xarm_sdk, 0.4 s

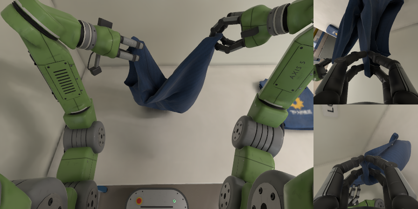R 549 -192 472, 60 52 -61, -46 -40 -79, 0, tips 19 -9 146, 18 6 144, -18 9 145, -18 -10 146. L 514 65 447, 50 -62 -60, 67 72 -18, 0, tips 18 10 144, 18 -5 143, -18 -8 143, -18 9 144. Base. Head 0 56. Camera 105 0 745, 56 0 -83, 0 -100 0
right.set_servo_cartesian([548.9, -191.9, 471.8, -127.6, -0.1, -49.3])
right.set_gripper_position(0)
right.move_thumb(18.6, -9.4, 145.7)
right.move_index(18.4, 6.3, 144.2)
right.move_middle(-18.4, 9.4, 145.5)
right.move_ring(-18.4, -10.4, 146.0)
left.set_servo_cartesian([513.6, 65.3, 447.3, -163.3, 50.9, 149.8])
left.set_gripper_position(0)
left.move_thumb(18.3, 9.8, 144.3)
left.move_index(18.4, -4.5, 142.6)
left.move_middle(-18.4, -7.8, 143.4)
left.move_ring(-18.4, 8.6, 144.2)
base.move(0.0, 0.0, 0.0)
head.move(0.1, 55.6)

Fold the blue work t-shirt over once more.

right.set_servo_cartesian([543.9, -201.3, 477.3, -126.3, 0.1, -54.9])
right.move_thumb(18.7, 14.1, 131.9)
right.move_index(18.4, -23.1, 124.5)
right.move_middle(-18.4, -24.5, 124.5)
right.move_ring(-18.4, 24.2, 124.2)
left.set_servo_cartesian([513.6, 91.4, 457.2, -157.6, 48.4, 162.2])
left.move_thumb(18.3, -10.4, 133.1)
left.move_index(18.4, 20.9, 127.3)
left.move_middle(-18.4, 20.6, 126.3)
left.move_ring(-18.4, -20.7, 126.4)
base.move(-0.1, -0.2, 0.0)
head.move(-0.1, 55.6)
